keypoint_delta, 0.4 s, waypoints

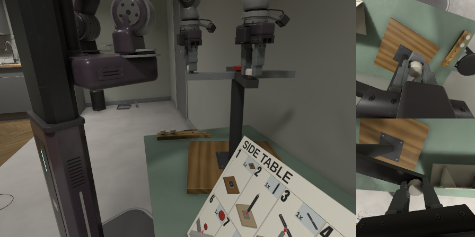R 204 77 630, 0 100 0, 45 0 -89, 31. L 44 76 810, 0 100 0, -27 0 96, 31. Base. Camera 478, -1 32 95, 100 4 0

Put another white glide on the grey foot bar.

R502501501510500518484500479 L500502500518500518483500484 B500500500
